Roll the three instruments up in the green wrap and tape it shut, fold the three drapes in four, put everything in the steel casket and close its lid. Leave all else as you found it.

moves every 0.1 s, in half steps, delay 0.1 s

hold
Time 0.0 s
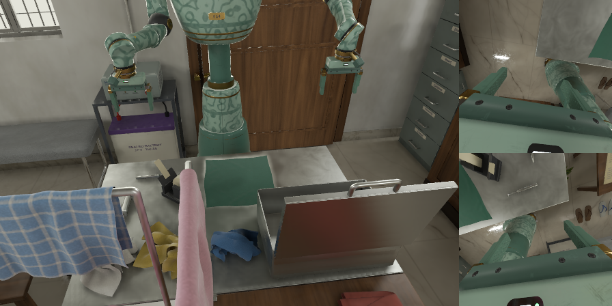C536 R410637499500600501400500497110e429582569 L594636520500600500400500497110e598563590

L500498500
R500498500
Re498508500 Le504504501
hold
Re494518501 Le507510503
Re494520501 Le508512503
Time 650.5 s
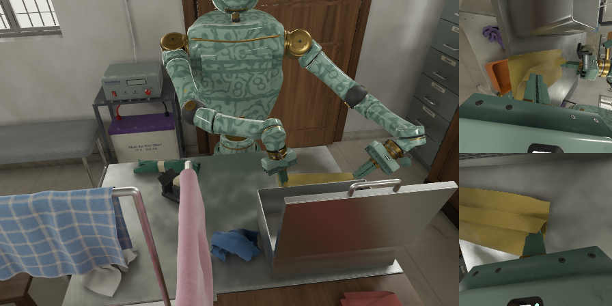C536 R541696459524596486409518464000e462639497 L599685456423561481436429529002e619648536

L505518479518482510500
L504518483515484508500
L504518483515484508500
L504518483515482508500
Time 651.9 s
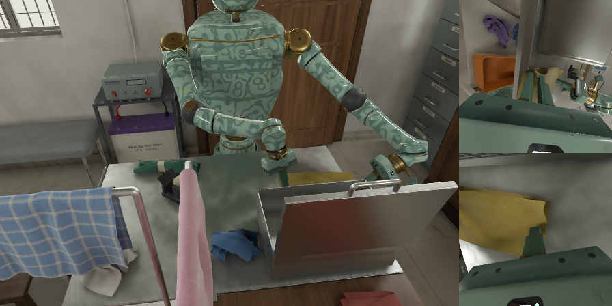C536 R541696459525596486409518464000e463639497 L601693449421556477442418498012e613646525

R498500500 L504502501
R498488500 L514498502
R498474502 L525496502500500500504
R498466502 L531496502
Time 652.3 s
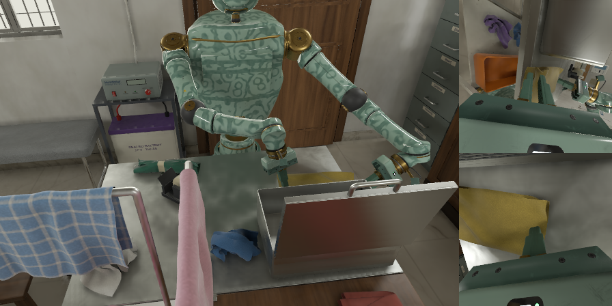C536 R541694459524596487409518464000e462638497 L603693449420556477443418499016e612645523

R494466503500498500500 L529496502500500500504
R481458509496488499500 L524496513500498502500
R468450515492480497500 L520494523499498504505
R463446522491476495500 L518494530499498504500
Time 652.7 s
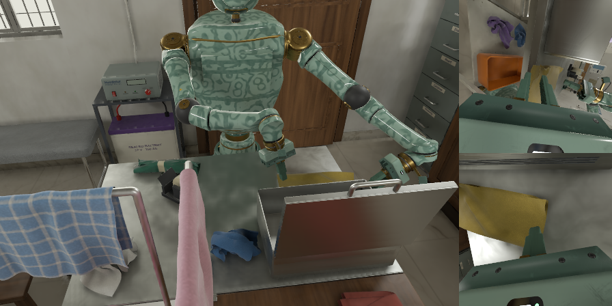C536 R538686460526595486411518458000e458636495 L609692451420555477444417498025e612640519

R461446522489474495500 L520492527499498504504
R460446520490472497500 L520494527499498506500
R462446520492472497500 L518494528499498506505
R463446522491472495500 L518492528499498506500
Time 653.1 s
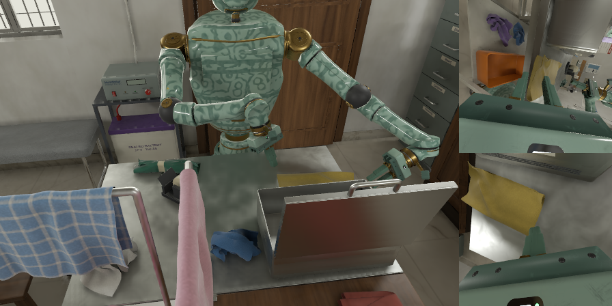C536 R530674464532593484422517440000e445634492 L614691457418551475447415499034e616642525

R465448521491476495500 L518492528499500506500
R477468511494484499500 L511496517499500504500
R492490503
hold
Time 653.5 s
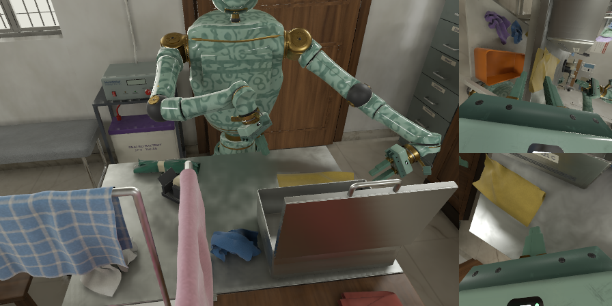C536 R524666468537591483432515429000e435631491 L617690461416548474450413499034e618643528

hold
R469480492497512505507 L492502501
R437460481491522509510 L486506502
R424452475488524512500 L482506503
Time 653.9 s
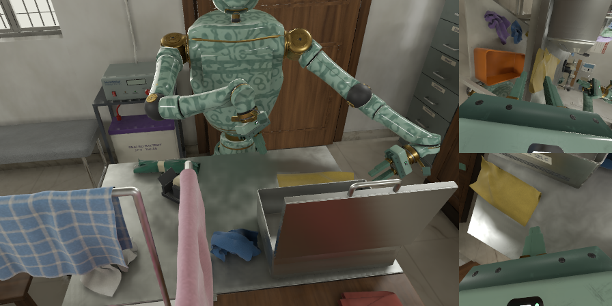C536 R520663466534592480427512433000e433629490 L616690461416548474450413499034e618643529

R424454475488526512515 L482506503
R426454474488526512500 L484508502
R424452475488526512506 L484506502
R424452477490526514500 L484506502
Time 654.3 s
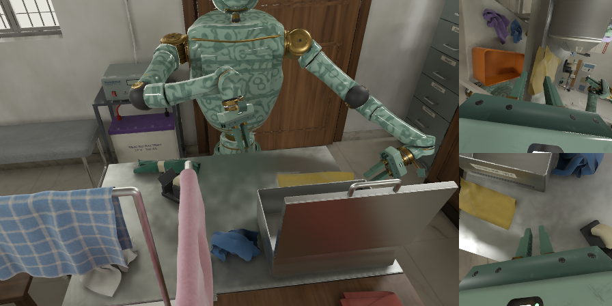C536 R504653461521592466415499447021e423618489 L612692461416548474450413499034e618646532

R424456477490526512500 L484508502
R425468472491524505500e457474512 L484506500
R425484468492524501503e452496517 L484504500
R426492466492524497500 L484504500
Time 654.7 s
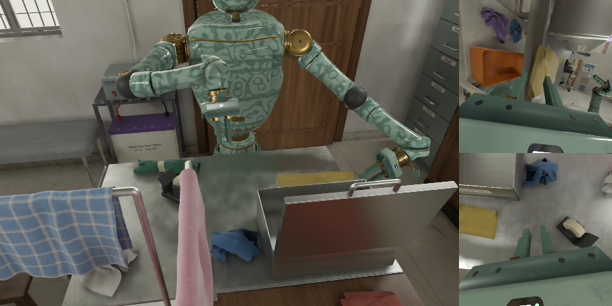C536 R487645455509590456407491464024e414609491 L609694461416548474450413499034e617649535

R429492468492524497500 L486504500
R429492470493522497500 L486504500
R429490468493522497503 L486506500
R427492468492524497500 L486504500
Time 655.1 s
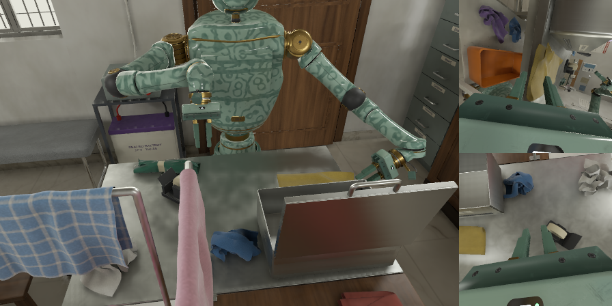C536 R471643448503587450402492481027e404609495 L606695461416548474450413499034e617651536

R427492468492524497500 L486504500
R429492470491522495500 L486504500
R429492470491522495504 L486504500500498498497
R429492468492524497500 L486506500500500498497
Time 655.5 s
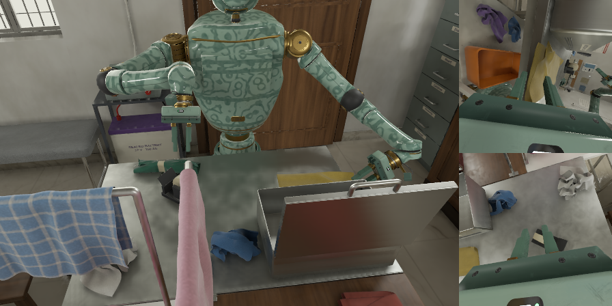C536 R456642441496584445400495499031e395609501 L602696461417548474450413499032e616652538

R433490471493522497500 L488504500500500500495
R459494484496514499500 L492500499
R485498494 L496498501500500500495
hold
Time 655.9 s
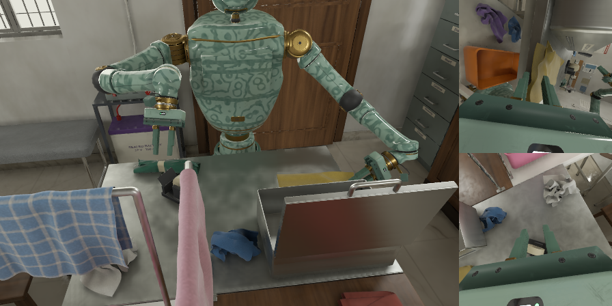C536 R444640436491582443401497512030e390610505 L600697461417549474450414499026e616654539

L500498502500500500495
hold
L500498500500500500495
L500498500
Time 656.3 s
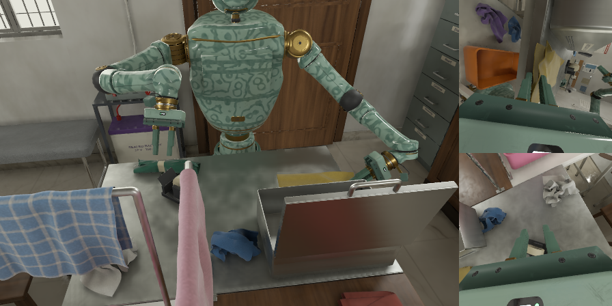C536 R444640435490581443401496512030e390610505 L600697461417549474449414499011e616654539

L498498500500500500497
hold
L500500502500500500497
hold
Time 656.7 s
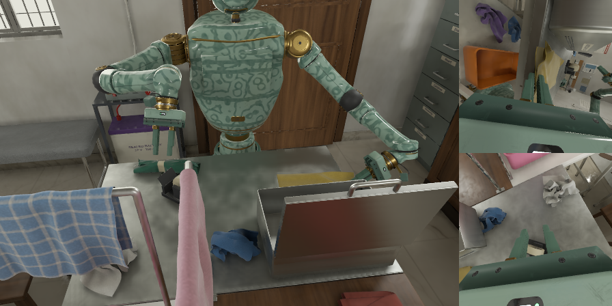C536 R444640435490581443401496512030e390610505 L600696461417549474450414499003e616654539

hold
hold
L500500500500500500497
hold
hold
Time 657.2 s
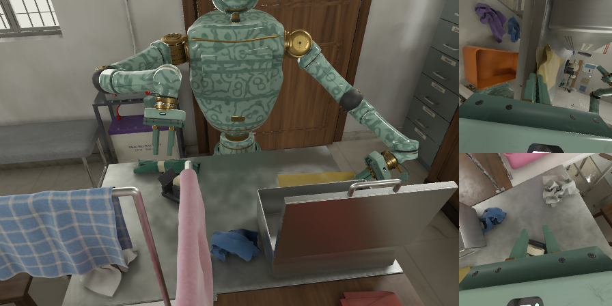C536 R444640435490581443401496512030e390610505 L600696461417549474450413499003e616654539

L500496500500500498504
L498486500
L490476499501500490500
L478468499501500482500
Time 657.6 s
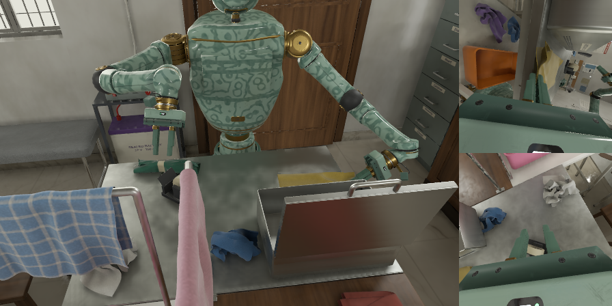C536 R444640435490581443401496512030e390610505 L600695461417549474449414499003e616653540

L472466502501500478500
L472464502501500478500e513494522
L470466500500500474500
L467466499500500470500
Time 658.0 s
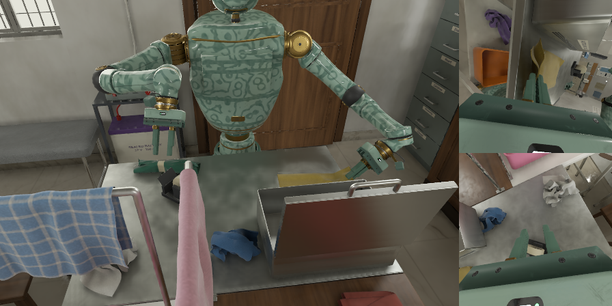C536 R444640435490581443401496512030e390610505 L595688460426562474436423498003e620652545

L466466501499502468500
L466466501501502467500
L468466501501500467500
L468466501501500467500
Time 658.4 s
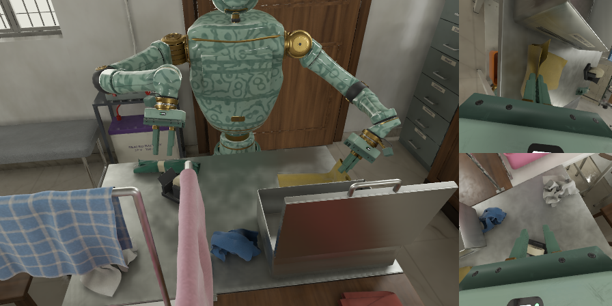C536 R444640435490581443401496512030e390610505 L588682460441576474421438498003e624647546

L468470501501500467500
L468474501500500470500
L470476500500500470500
L470478500502500469500
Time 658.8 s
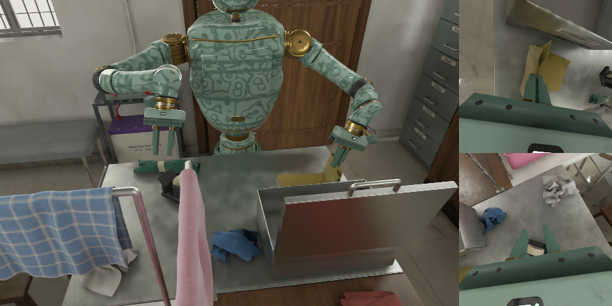C536 R444640435490581443401496512030e390610505 L580675460464590475407462497003e624642540

L468478501502500469500
L468478501502500469500
L468488501502500469500
L466500501502500471500
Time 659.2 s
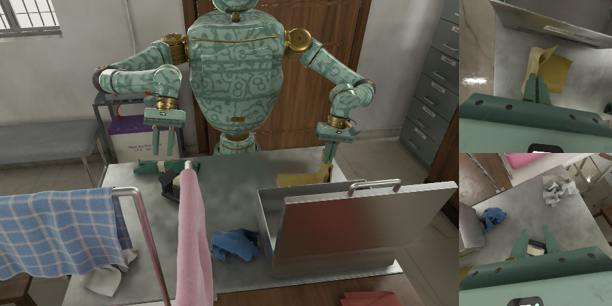C536 R444640435490581443401496512030e390610505 L573670460486596476401485497003e621639529

L466504501500500470500
L468504501500500470500
L468504501502500469500
L467504499502500469500
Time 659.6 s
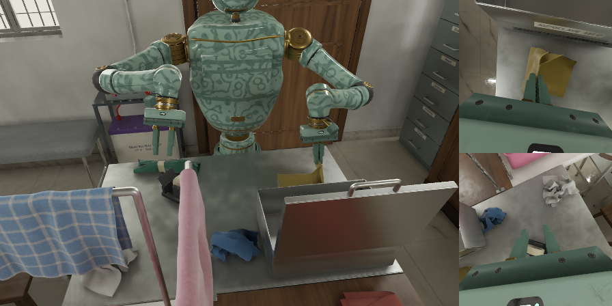C536 R444640435490581443401496512030e390610505 L567670460506597476400505497003e614637519

L467510499502500471500
L466518501500500472500
L466522501500502474500e453478456
L468522501500502474500e451468455
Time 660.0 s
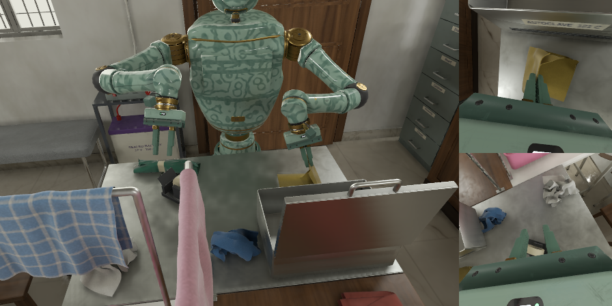C536 R444640435490581443401496512030e390610505 L559673460530593477405530497003e605633508

L470520500500500474500e445464455
L468522501500500474500e439466458
L470528500501500476500e434474463
L472534500501500478500e433486469
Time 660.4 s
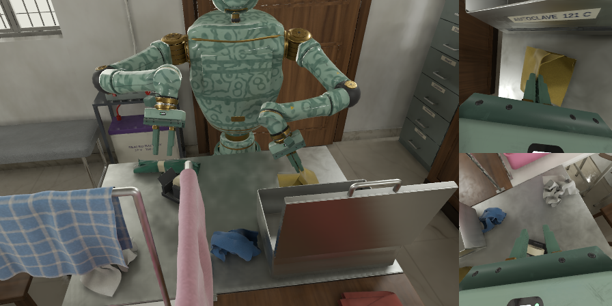C536 R444640435490581443401496512030e390610505 L552678459548585477413549498003e593626499

L472538500501500478500e430494476
L474538500501500480500e430496480
L482522501500500488500
hold
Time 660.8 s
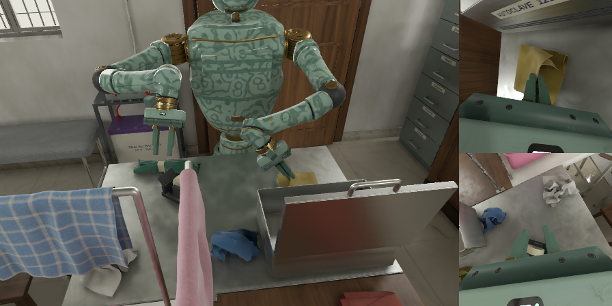C536 R444640435490581443401496512030e390610505 L546687459562575478423564498003e578624493

hold
hold
hold
L500498500498502500500
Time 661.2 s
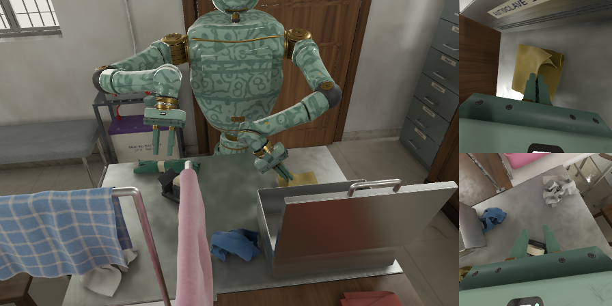C536 R444640435490581443401496512030e390610505 L545688459563574478424565498003e576624492

L505490495488508502500
L508482489480516503500
L510476486476520503500
L508478487474520504500
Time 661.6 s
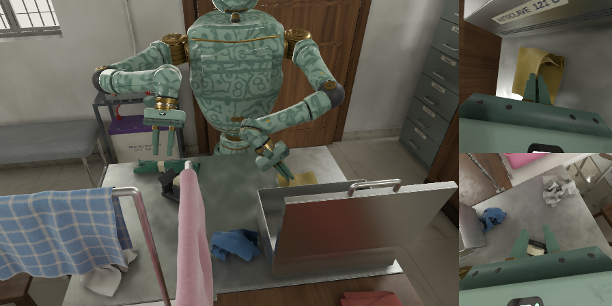C536 R444640435490581443401496512030e390610505 L546686458561573468423563498003e580624493

L504486485478516501500
L500496486484512500500
L498502486486512500500
L498502486486512498500
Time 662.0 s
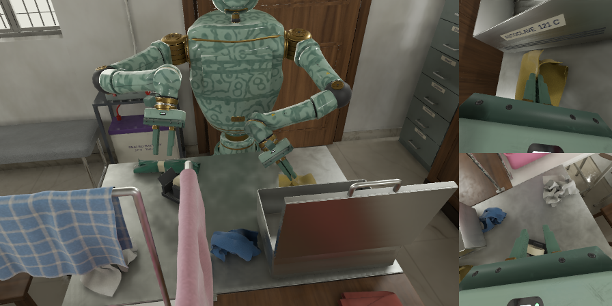C536 R444640435490581443401496512030e390610505 L547683455554567450421562498003e585625495

L497506492
L494514499499500496500
L490516501503498495500
L490516503505496495500
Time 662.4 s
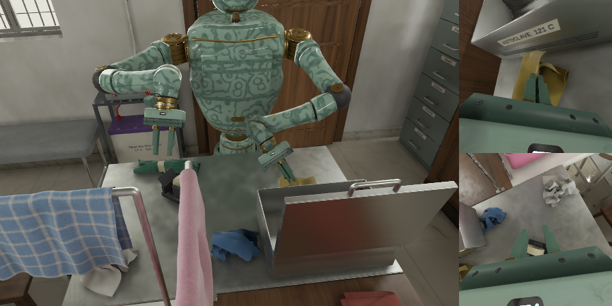C536 R444640435490581443401496512030e390610505 L546685453553563443422563498003e585627496

L493516509510492497500
L494516513514488496500
L492514513518484495500
L492514515518484497500
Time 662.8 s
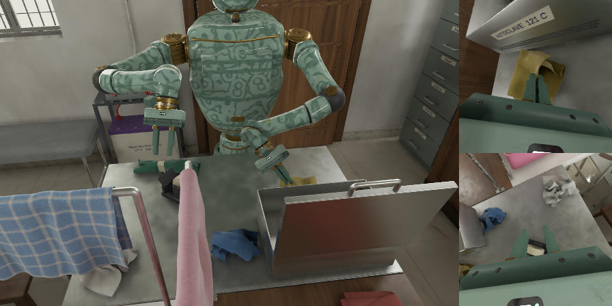C536 R444640435490581443401496512030e390610505 L544688454558565451424565498003e580629495

L492512515520484497500
L494510517520482497500
L494510517520480495500e462482489
L494510515518482495500e462484491
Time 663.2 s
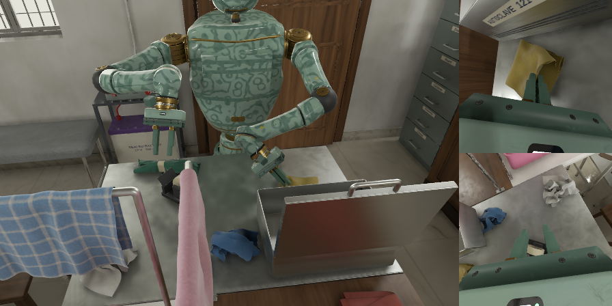C536 R444640435490581443401496512030e390610505 L542691457565569469427568498003e573628493

L495504509512490498500
L499500504504496501500
hold
hold
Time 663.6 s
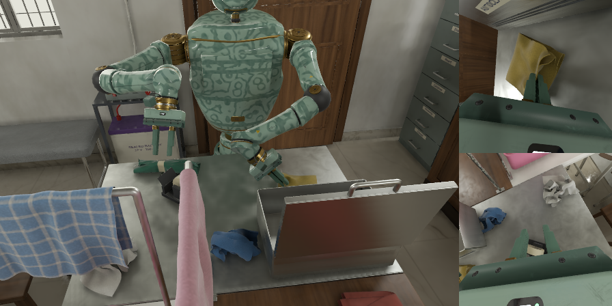C536 R444640435490581443401496512030e390610505 L541693459568570481428569498003e568626492

hold
L495498505504502497500
L491498507509504493500
L489496510511504492500
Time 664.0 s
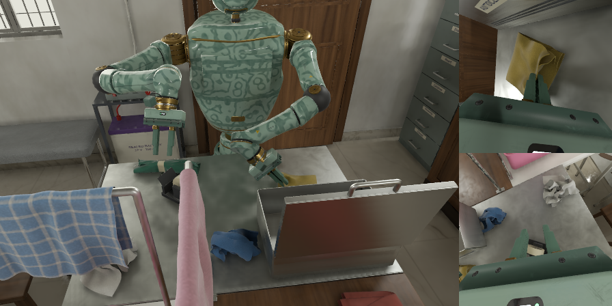C536 R444640435490581443401496512030e390610505 L541693460569570482429570500003e567626492

L489498510509502495510
L493498507506502497505e483490496
L496498503502500498500
L500498500500500500506
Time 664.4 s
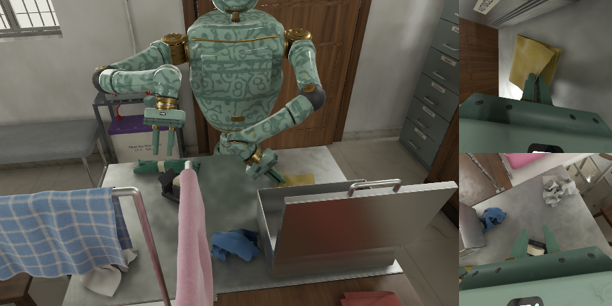C536 R444640435490581443401496512030e390610505 L539692461571568484432573505006e563625491

L500500500500500500500
hold
L498498502
L488496502
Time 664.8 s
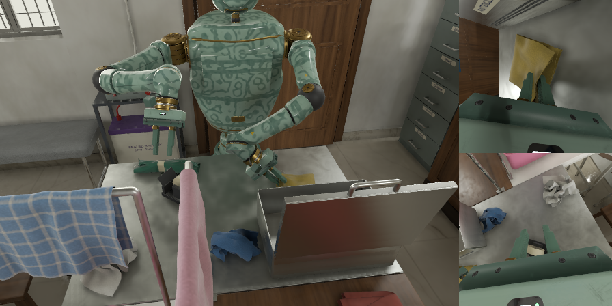C536 R444640435490581443401496512030e390610505 L539693461572568485432573505012e562625491

L476492499
L472492500
L474490500500500502510
L486480500500500512500
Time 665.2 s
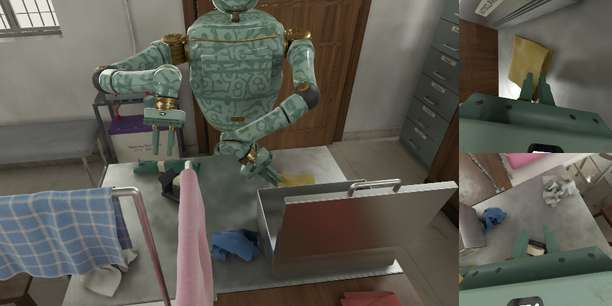C536 R444640435490581443401496512030e390610505 L534691461572568484432573505012e558624491

L500466500501498522509
L506460501502498528500
L506458501502498528509e564482499
L506458499502498528500
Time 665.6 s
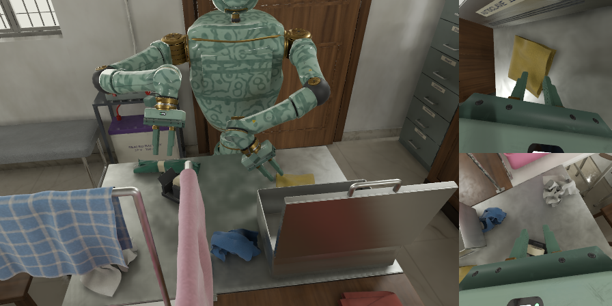C536 R444640435490581443401496512030e390610505 L533684461559579486420560505040e565619490

L508460499502498528507
R500498502 L522466501502498528500
L537472503504498530508
L545476504505498532500
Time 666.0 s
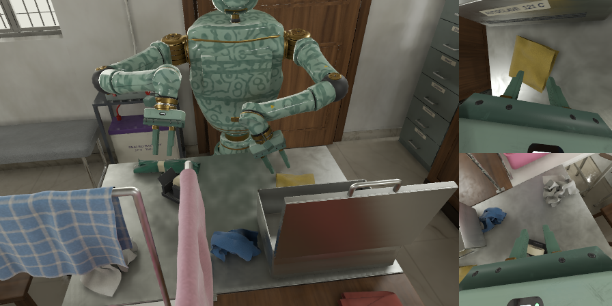C536 R444640435490581443401496512030e390610505 L536677461544589487411544505047e580617492

L545476502505498532507
L543474502505500532500
L543474504505500532508e573516546
L545474504505498532500e568516549
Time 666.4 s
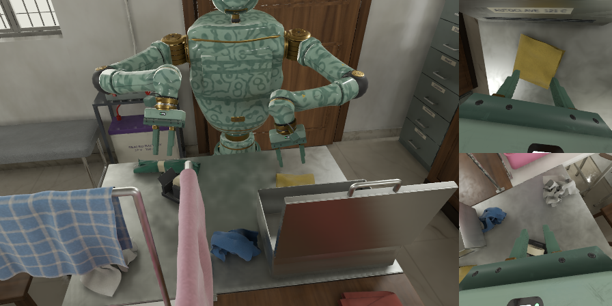C536 R444640435490581443401496512030e390610505 L546670461518598491402518505070e599618499

L541476502504498530500
L524484501503498518500
L508494501
L500498500500500500500
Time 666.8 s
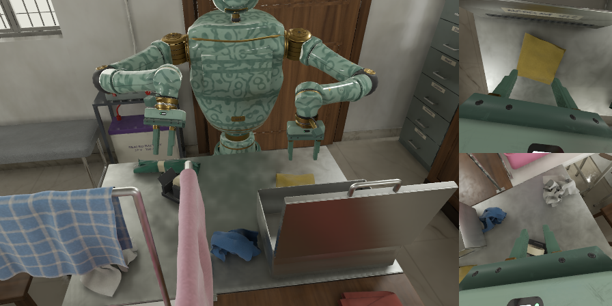C536 R444640436490581443401496512030e390610505 L554666461500600493400501504070e611620508

hold
hold
L500506500500514500500
L500512500500528498500
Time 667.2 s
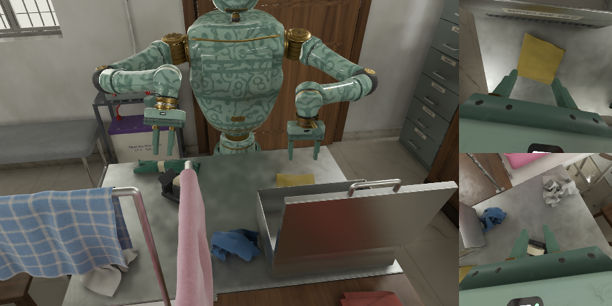C536 R444640435490581443401496512030e390610505 L554666461500600493400501506070e611620508

L502514500502534498500
L502512500502534498500
L502512500502534500500
L502512500502532500503
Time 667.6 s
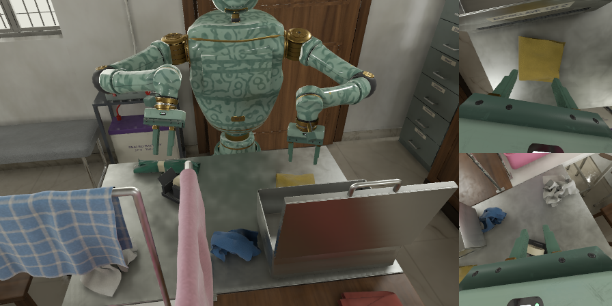C536 R444640435490581443401496512030e390610505 L554670461500600494405502531070e610623509

L502512498500532498500
L502512498500534498500
L502512500502534498500
L502512500502532498500
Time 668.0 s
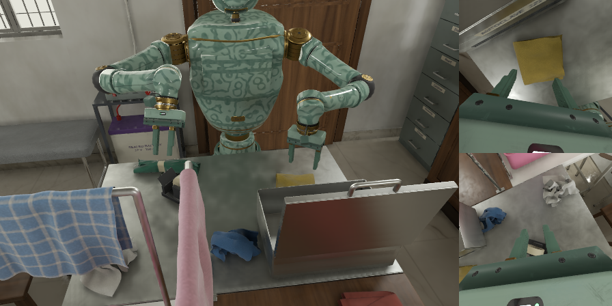C536 R444640435490581443401496512030e390610505 L554672460499600495416502554073e610626509

L500512500500532500500
L500512500500534500500e495522505
L502514500502534498500
L502514498502532498500
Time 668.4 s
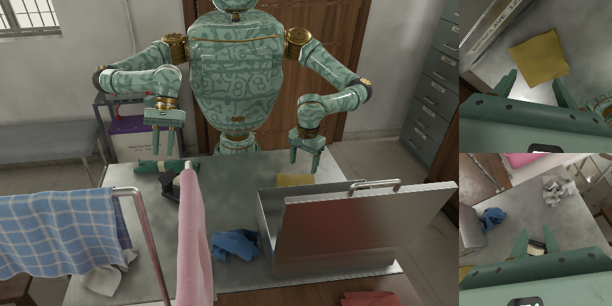C536 R444640435490581443401496512030e390610505 L554675460499600496430502571073e609630510

L502512498502532500500
L502510500500534500503
L502512500500534498500
L502512500500532498500
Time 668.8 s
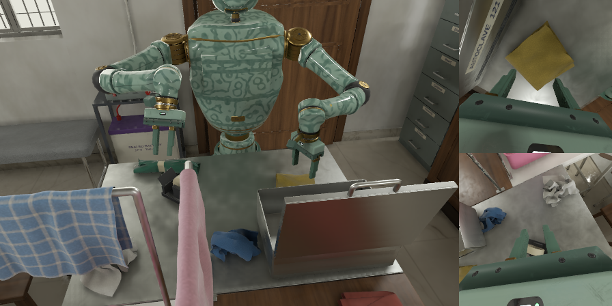C536 R444640435490581443401496512030e390610505 L555678460499600497453502588076e608632511

L502512500502532498500
L502512500502534498500
L502512498502534500500
L502512498500532500500
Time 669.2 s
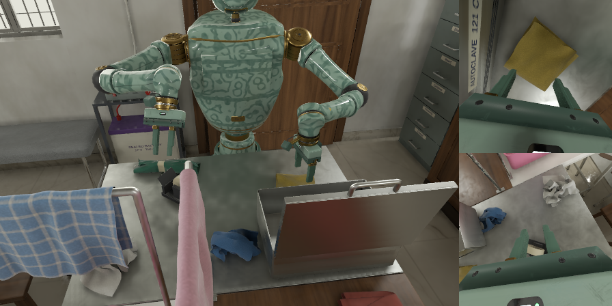C536 R444640435490581443401496512030e390610505 L555681459499600499477501597076e607635511

L502512500500532498500
L502512500502532498503
L502512500502534498500e492518503
L502514500500532500500
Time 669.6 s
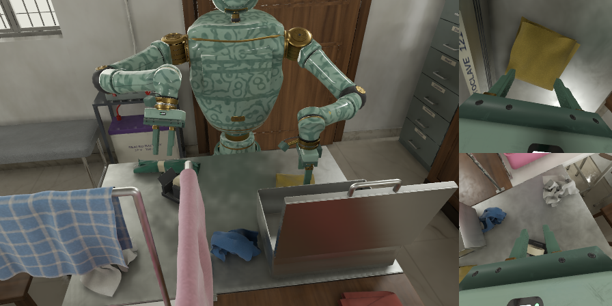C536 R444640436490581443401496512030e390610505 L556684459500600500502500600079e606637511

L502524500500518500500
L502534500
L500540500
L500536500
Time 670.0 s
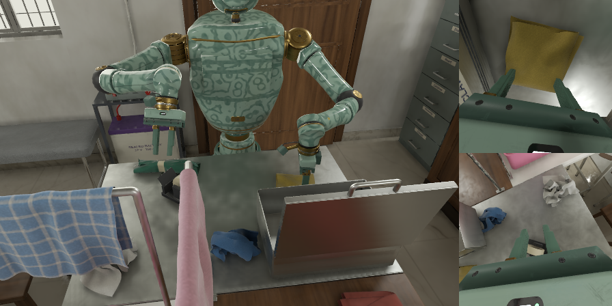C536 R444640436490581443401496512030e390610505 L556690459500600500513500599079e604642513

L500522502
hold
L500500502500500500497
L500500500500500500509
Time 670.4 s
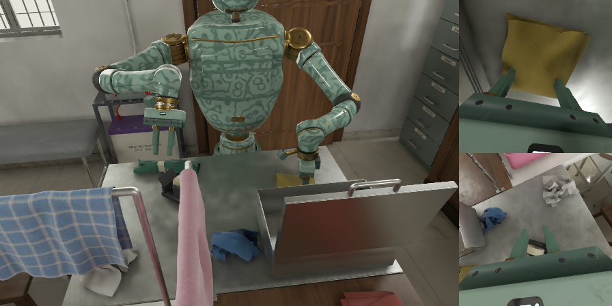C536 R444640435490581443401496512030e390610505 L556694459500600500513500599079e603644514

hold
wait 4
L500500502
L498502502
L498504502
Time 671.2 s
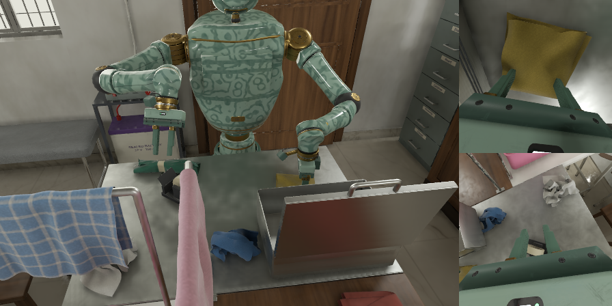C536 R444640435490581443401496512030e390610505 L556695459500600500513500599078e603644514

hold
L500502500
L500502500
L500504500
